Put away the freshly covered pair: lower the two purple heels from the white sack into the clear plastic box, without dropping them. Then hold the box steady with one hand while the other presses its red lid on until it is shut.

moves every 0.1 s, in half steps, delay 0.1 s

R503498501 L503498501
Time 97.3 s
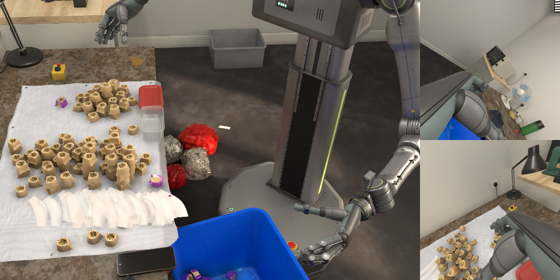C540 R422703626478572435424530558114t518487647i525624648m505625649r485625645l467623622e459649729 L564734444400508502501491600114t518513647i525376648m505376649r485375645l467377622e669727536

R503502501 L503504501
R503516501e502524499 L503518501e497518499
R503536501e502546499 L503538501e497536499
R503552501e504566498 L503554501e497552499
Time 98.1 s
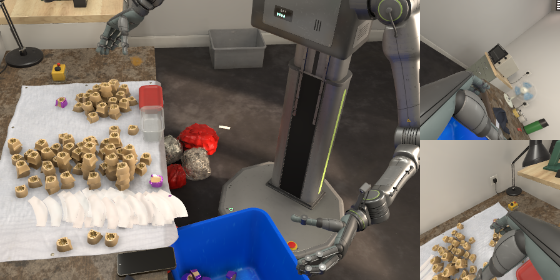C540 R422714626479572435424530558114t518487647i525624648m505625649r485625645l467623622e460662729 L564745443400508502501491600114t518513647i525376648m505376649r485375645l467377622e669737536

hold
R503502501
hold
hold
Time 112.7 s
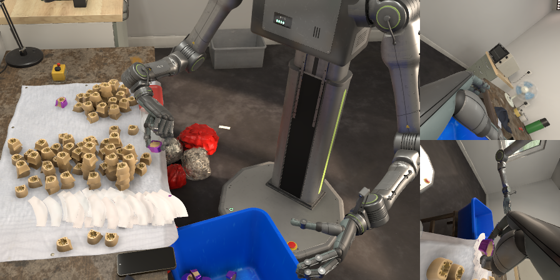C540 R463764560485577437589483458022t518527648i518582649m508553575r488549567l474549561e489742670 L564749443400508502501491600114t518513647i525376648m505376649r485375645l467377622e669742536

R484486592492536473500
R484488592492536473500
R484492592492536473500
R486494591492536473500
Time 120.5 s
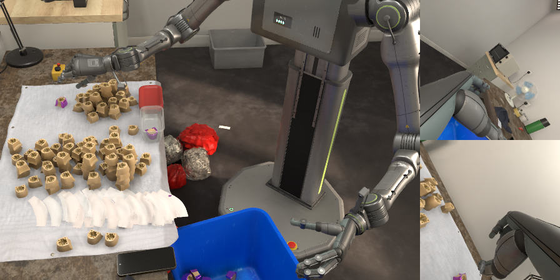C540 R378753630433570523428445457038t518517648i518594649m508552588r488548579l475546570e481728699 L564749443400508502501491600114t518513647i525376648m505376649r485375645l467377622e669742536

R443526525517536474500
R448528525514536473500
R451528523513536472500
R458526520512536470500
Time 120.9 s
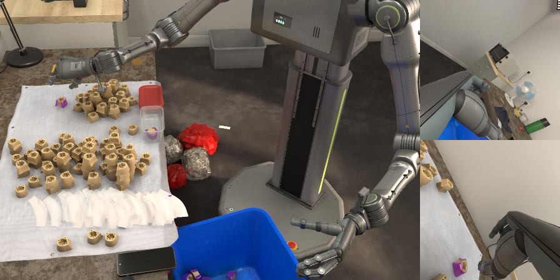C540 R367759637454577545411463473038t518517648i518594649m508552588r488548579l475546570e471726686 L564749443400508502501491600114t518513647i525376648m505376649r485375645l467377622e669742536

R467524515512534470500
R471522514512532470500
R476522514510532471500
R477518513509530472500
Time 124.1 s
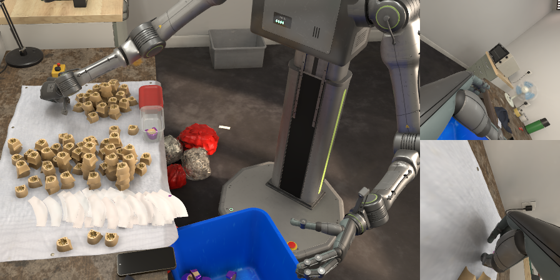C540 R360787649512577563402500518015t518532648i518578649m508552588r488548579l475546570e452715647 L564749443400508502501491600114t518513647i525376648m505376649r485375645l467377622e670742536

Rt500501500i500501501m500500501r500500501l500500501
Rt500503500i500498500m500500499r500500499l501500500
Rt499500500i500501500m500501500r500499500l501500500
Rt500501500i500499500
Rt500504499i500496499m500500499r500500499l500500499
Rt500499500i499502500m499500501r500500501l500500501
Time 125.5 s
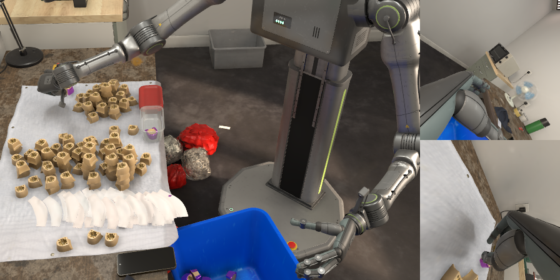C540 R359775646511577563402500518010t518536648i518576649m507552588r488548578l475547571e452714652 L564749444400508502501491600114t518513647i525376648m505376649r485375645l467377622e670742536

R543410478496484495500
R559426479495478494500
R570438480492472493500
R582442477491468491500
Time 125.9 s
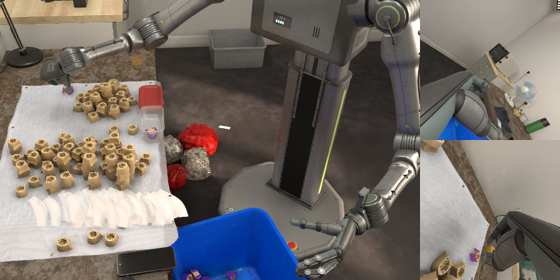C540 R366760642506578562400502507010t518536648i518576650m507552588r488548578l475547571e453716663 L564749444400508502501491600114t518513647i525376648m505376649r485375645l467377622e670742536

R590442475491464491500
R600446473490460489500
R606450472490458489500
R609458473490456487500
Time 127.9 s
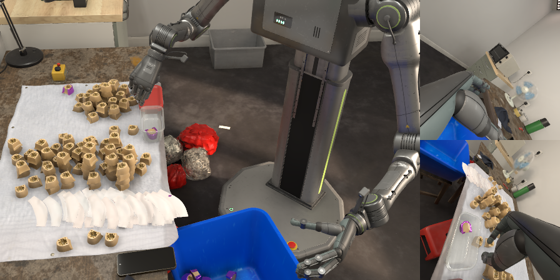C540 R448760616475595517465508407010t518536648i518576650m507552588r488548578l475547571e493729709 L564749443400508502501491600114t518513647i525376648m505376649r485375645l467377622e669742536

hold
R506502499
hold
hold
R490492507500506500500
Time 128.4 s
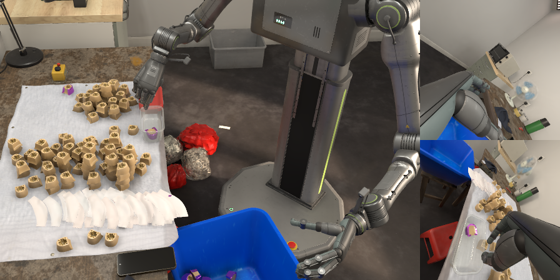C540 R452763615476596514470507405010t518536648i518576650m507552588r488548578l475547571e498731709 L564749443400508502501491600114t518513647i525376648m505376649r485375645l467377622e669742536

R474486515503512501500t501497500i500503500
R453474527504524505500t501493500i500507500
R437466534507532506500t500490500i500510500
R424462540508538507500t500489500i500511500
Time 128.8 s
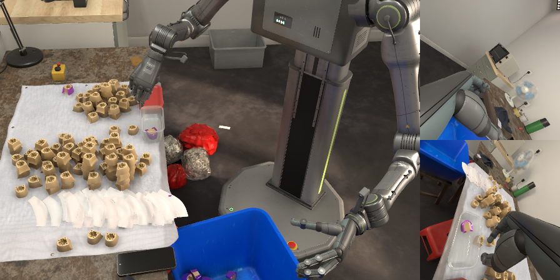C540 R447760618477596518461508408017t518531648i518580650m507552589r488548578l475547571e494728710 L564749443400508502501491600114t518513647i525376648m505376649r485375645l467377622e669742536

R417462544510542506500t500489500i500511500
R414466547510544506500t500491500i500509500
R412468548511544508500
R412474548511544508500
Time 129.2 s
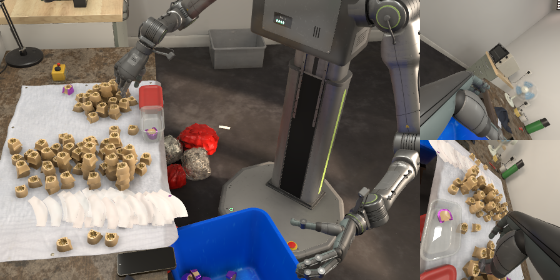C540 R432754626480594528440511421036t518519648i518593650m507552589r488548578l475547571e481720712 L564749443400508502501491600114t518513647i525376648m505376649r485375645l467377622e669742536

R412480548511544508500
R412486548511544508500
R412490548511544508500
R414496547511544508500
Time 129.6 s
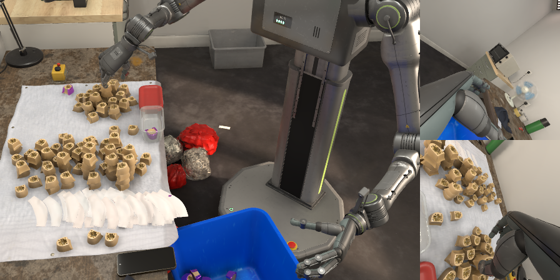C540 R417751635485591538421512440038t518517648i518594650m507552589r488548578l475547571e472713711 L564749443400508502501491600114t518513647i525376648m505376649r485375645l467377622e669742536

R412500548511544508500
R414504547511544508500
R411506546511544508500
R412512548511544508500
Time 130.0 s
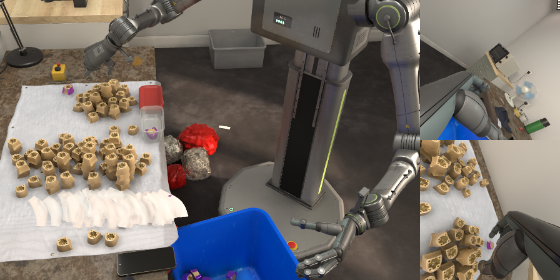C540 R402751643493588547407511464038t518517648i518594650m507552589r488548578l475547571e466711706 L564749443400508502501491600114t518513647i525376648m505376649r485375645l467377622e669742536

R412518548511542508500
R412522548511542508500
R414528547511542508500
R414534547511544508500
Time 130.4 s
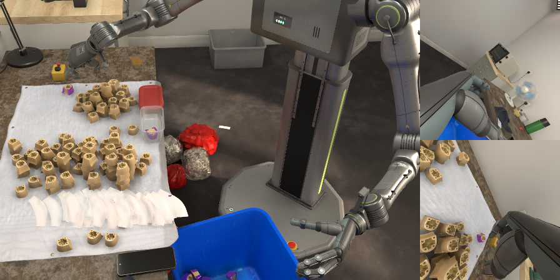C540 R389754651501585552401510487038t518517648i518594650m507552589r488548578l475547571e461711698 L564749443400508502501491600114t518513647i525376648m505376649r485375645l467377622e669742536

R414538547511542508500
R418540546511540508500
R420542542510538506500
R429544538510534506500
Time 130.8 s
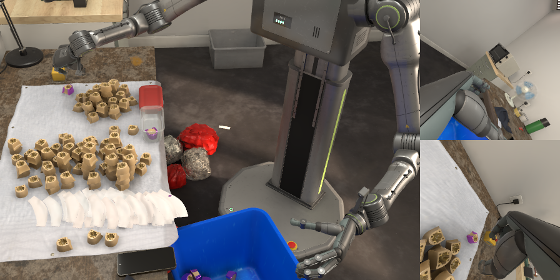C540 R372761661514582555402506517038t518517648i518594650m507552589r488548578l475547571e456712686 L564749443400508502501491600114t518513647i525376648m505376649r485375645l467377622e669742536

R435542535508532507500
R449536528507524506500
R464526522504518505500
R481514511
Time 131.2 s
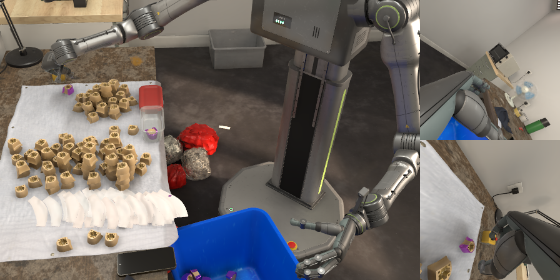C540 R361767667523580555407502536038t518517648i518594650m507552589r488548578l475547571e449709671 L564749443400508502501491600114t518513647i525376648m505376649r485375645l467377622e669742536

R494506505502504504500
hold
hold
hold
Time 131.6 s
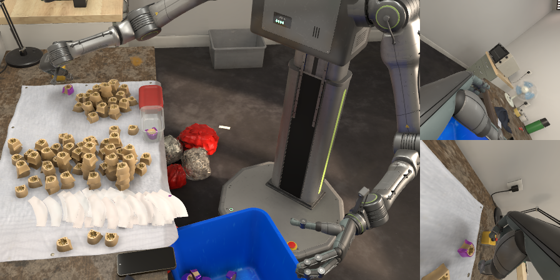C540 R359769668524580555408500539038t518517648i518594650m507552589r488548578l475547571e447708666 L564749444400508502501491600114t518513647i525376648m505376649r485375645l467377622e670742536

R505514502
R506532504500502500500
R509554509498504501500
R510566511499506503500
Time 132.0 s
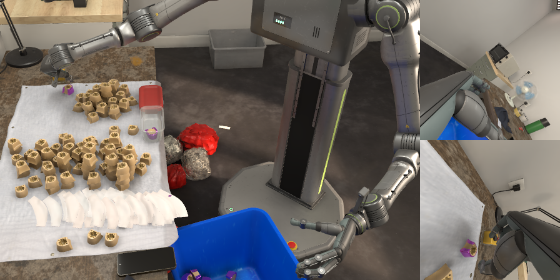C540 R359771668524580555408500539038t518517648i518594650m507552589r488548578l475547571e448709665 L564749444400508502501491600114t518513647i525376648m505376649r485375645l467377622e669742536

R510564513499504503500
R510556511499502503500
R507542510
R506532508
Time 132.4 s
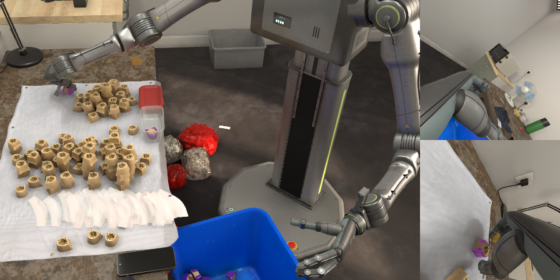C540 R361783670525580554409500541038t518517648i518594650m507552589r488548578l475547571e448710660 L564749443400508502501491600114t518513647i525376648m505376649r485375645l467377622e669742536

R506518504
R505508502
hold
Rt500504500i500498500
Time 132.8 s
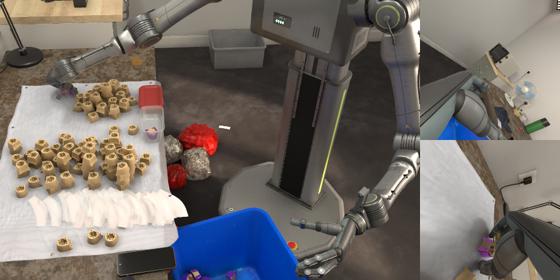C540 R361788671524581554409500541038t518517648i518594650m507552589r488548578l475547571e449710657 L564749444400508502501491600114t518513647i525376648m505376649r485375645l467377622e669742536

Rt500507500i499494500
Rt500510500i499491500
Rt501511500i500490500
Rt500511500i500489500
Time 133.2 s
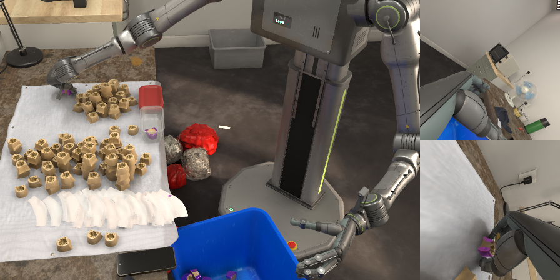C540 R361788671524581554409500541027t517525648i518588650m507552588r488548578l475547571e449711657 L564749444400508502501491600114t518513647i525376648m505376649r485375645l467377622e669742536

Rt500505500i500493500
Rt500504500i500493500
Rt501503499i501495499m500500499
Rt501507498i501491498m500500497r500500497l500500497
Rt501509497i501491497m500500496l501500497
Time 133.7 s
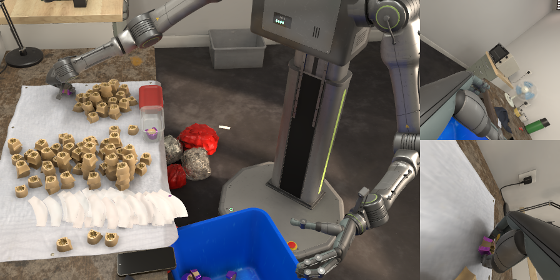C540 R361787671524581554409500541018t517530649i518581650m507552588r488548578l475547571e449711657 L564749444400508502501491600114t518513647i525376648m505376649r485375645l467377622e669742536

Rt501506498i501495498m500500496r500500496
Rt501505499i501497499m500500496r500500497l501501497
R503494501m500500496r500500497
R501482497i500496499r500501497l500501498
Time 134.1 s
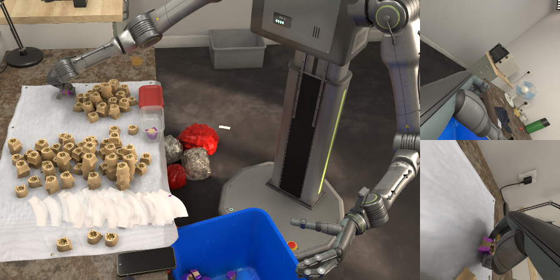C540 R361788671524581554409500541018t518530648i518581649m508552583r489548574l475547567e449711657 L564749444400508502501491600114t518513647i525376648m505376649r485375645l467377622e669742536

R499466494t500504499
R496442486
R494428483
R495422480
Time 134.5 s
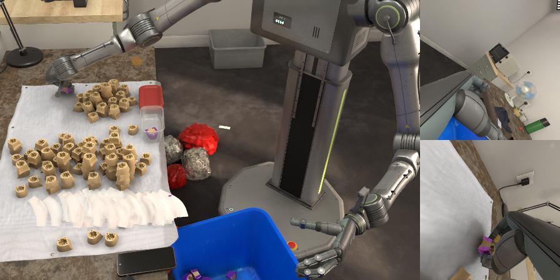C540 R361783670524581554409499541018t518530648i518581649m508552581r489549572l475548565e449710660 L564749444400508502501491600114t518513647i525376648m505376649r485375645l467377622e669742536

R496426482t500506499i500495499l500500499
R498440486i500494499m500501499r499501499
R498456490t501508499i501493499m500501498r499501498l500501498
R500474496t501506499i501494499m500501497r499501497l500501498
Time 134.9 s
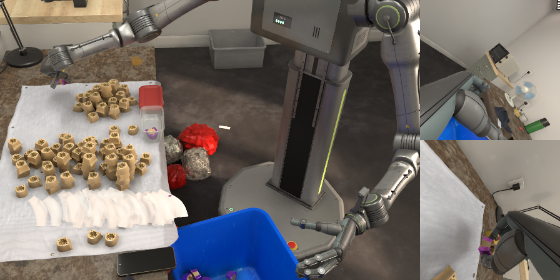C540 R359772667524581554409499541018t518530648i518581649m508552581r489549572l475548565e447708664 L564749444400508502501491600114t518513647i525376648m505376649r485375645l467377622e669742536

R501486497t501504499i501496499m500500499r500500499
Rt500504499m500500501l501499500
Rr500500502l501499501
hold
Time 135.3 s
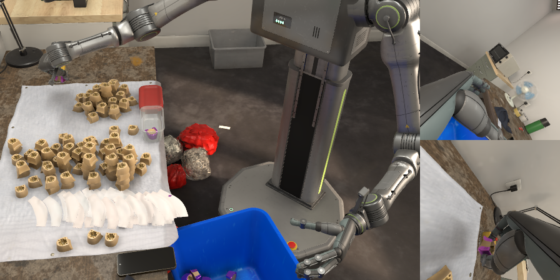C540 R359768666524581554409500541018t518530648i518581649m508553579r488550570l474549563e447707664 L564749444400508502501491600114t518513647i525376648m505376649r485375645l467377622e669742536

R504494500
R515484495497496499500
R527472487495488498500m500499501l500500501
R543458479494482496500
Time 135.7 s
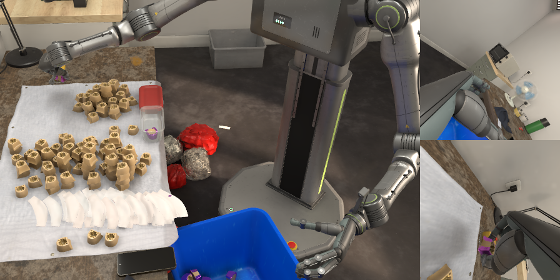C540 R360767666524581554408500540018t518530648i518581649m508553579r488550571l475548564e447708665 L564749443400508502501491600114t518513647i525376648m505376649r485375645l467377622e669742536

R554450474492476497500
R563442470491474495500
R570438467489468496500
R580436462488466494500t500505499i500495499
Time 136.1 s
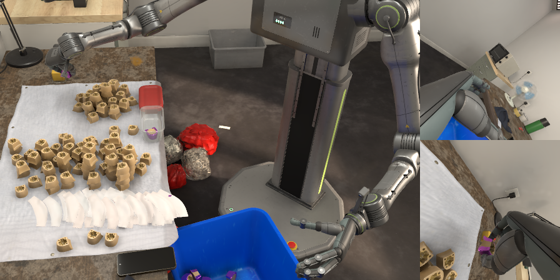C540 R367760662518583553404502528018t518530648i518581649m508552580r488550571l474548565e452710678 L564749444400508502501491600114t518513647i525376648m505376649r485375645l467377622e670742536

R587436459488462493500t500506499i500494499m500501499r500500499l501500499
R591438454487460491500
R595444453487458491500
R595450453485458492500m500500499r500500499
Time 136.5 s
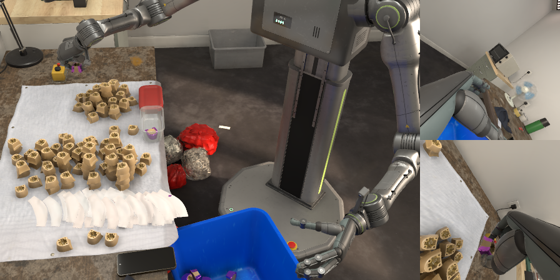C540 R380750654508586550400506506018t518531648i518581649m508553579r488550571l474548564e456708693 L564749444400508502501491600114t518513647i525376648m505376649r485375645l467377622e669742536

R597460452485456492500
R595468453485456492500
R596476455485456492500
R596482455485458492500
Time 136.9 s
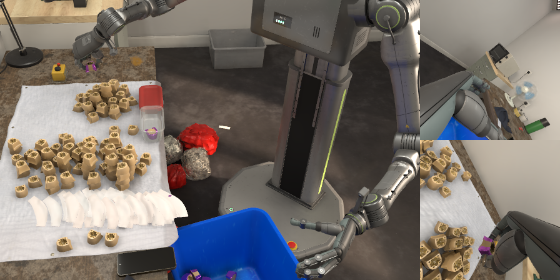C540 R395743646499590544403509479018t518531648i518581649m508553579r488550570l475548564e458703705 L564749444400508502501491600114t518513647i525376648m505376649r485375645l467377622e669742536

R595486453485458492500
R595488453485458492500
R593492454485456492500
R593498454485456492500
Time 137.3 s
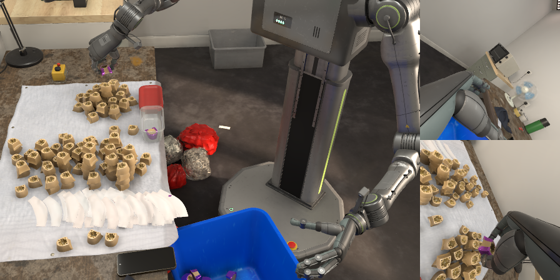C540 R411741637492593536411510455018t518531648i518581649m508553579r488550570l475548564e462700712 L564749444400508502501491600114t518513647i525376648m505376649r485375645l467377622e669742536

R593510454485456492500
R593520454485456492500
R593534454485456492500
R591542454483456492500
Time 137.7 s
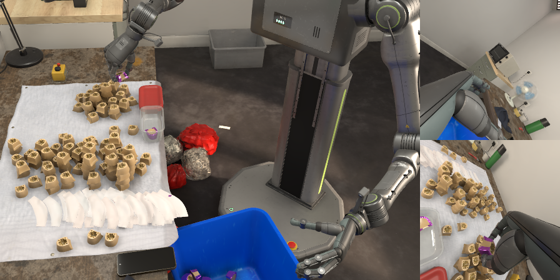C540 R428743628488596524429509430018t517531648i518581649m508553579r488550570l475548564e467702716 L564749443400508502501491600114t518513647i525376648m505376649r485375645l467377622e669742536

R591554454483458492500
R591562454483458492500
R584564458486462493500
R571562464488466494500
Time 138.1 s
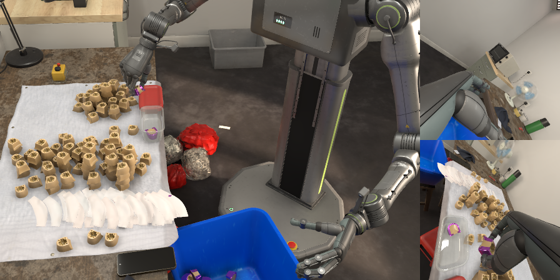C540 R444753619487598512449504414018t517531648i518581649m508553579r488550570l475548564e479714717 L564749444400508502501491600114t518513647i525376648m505376649r485375645l467377622e669742536

R552562473491476495500
R533562485494484496500
R517564494
R506564499
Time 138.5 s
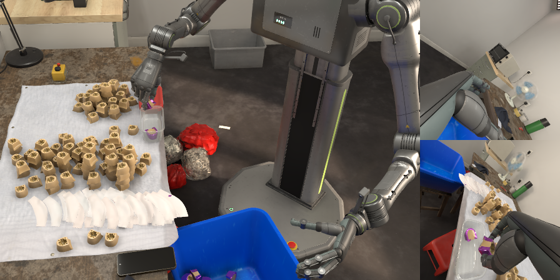C540 R452764614488599506462501407018t517531648i518581649m508553579r488550570l475548564e494726714 L564749443400508502501491600114t518513647i525376648m505376649r485375645l467377622e669742536

R503566501t500504499i501495499
R501564502m500500501
R503558501m500500502r500500501l500500501
R501550502i501496499
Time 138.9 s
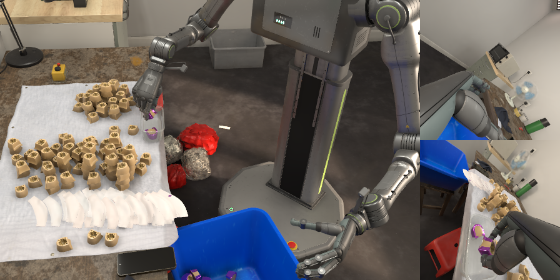C540 R452775614488599505463501407018t517530648i518581649m508552579r488550570l475548564e502732711 L564749443400508502501491600114t518513647i525376648m505376649r485375645l467377622e669742536

R503542501
R501534502t500503500i500497500
R503520501t500501500i500499500
R501508502t500499500i499500500
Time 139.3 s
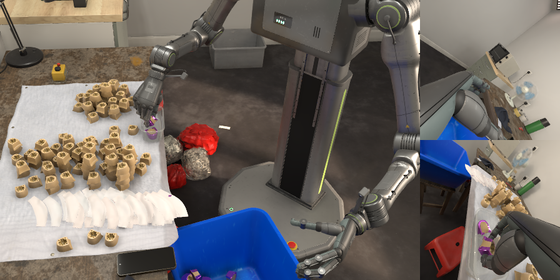C540 R453783614488599505463501407019t517530648i518581649m508552580r488550571l474548565e508735709 L564749443400508502501491600114t518513647i525376648m505376649r485375645l467377622e669742536

hold
R501500502t500499500i500501500
Rt500499500
Rt500497500i500503500m500500499
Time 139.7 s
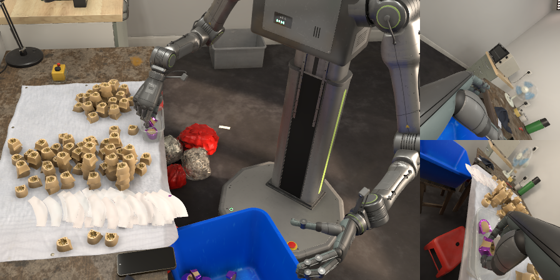C540 R453783614488599505463500407020t517529648i518582649m508552580r488550571l474548565e509735709 L564749443400508502501491600114t518513647i525376648m505376649r485375645l467377622e669742536

Rt500494500i500507500m500500502r500499502l500499501
Rm500499504r500498503l500500502
Rt501496500m500498506r500498504l500500502
Rm499499507r500499503l501500502
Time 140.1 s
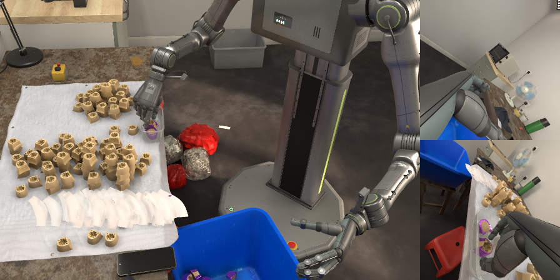C540 R453783614488599505463500407028t517524648i518588649m508552582r488548573l474547566e509735709 L564749443400508502501491600114t518513647i525376648m505376649r485375645l467377622e669742536

Rm499500506r500500503l501500502
Rm499501505l500500502
Rm500502504r500500502l500500502
R500496500m500502502r500500502
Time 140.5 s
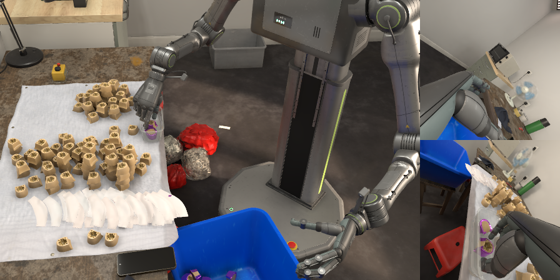C540 R453783614488599505463500407030t518522648i518590649m507551589r488548577l474548568e509735709 L564749443400508502501491600114t518513647i525376648m505376649r485375645l467377622e669742536

R500482500
R500464500t500499500m500501500l501499501
R501438502m500500498
R501418502t500498500i500501500
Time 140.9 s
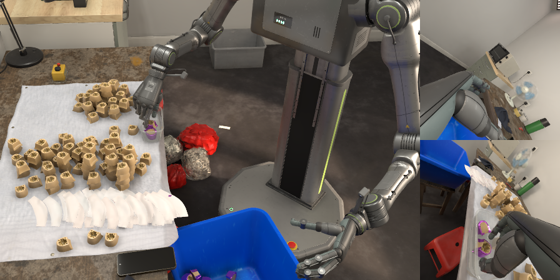C540 R453780614488599505463500407031t518522648i518590649m507553591r488548579l475547570e507735709 L564749443400508502501491600114t518513647i525376648m505376649r485375645l467377622e669742536

R503408501500504500500t500495500i500505500m500499498l500500501
R502412499500510500500t500492500i500508500
R503438496500522500500t500490500i500510500
R503466496499532498500t500489500i500511500
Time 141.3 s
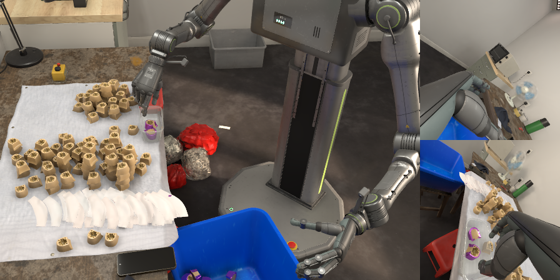C540 R453767614488599505461500408037t518518648i518594649m507552589r488548579l475547571e498729713 L564749443400508502501491600114t518513647i525376648m505376649r485375645l467377622e669742536

R504488494497540499500t500488500i500511500
R504496494497544499500t500488500i500511500
R504500494497544499500t500489500i500510500
R505500496499544498500
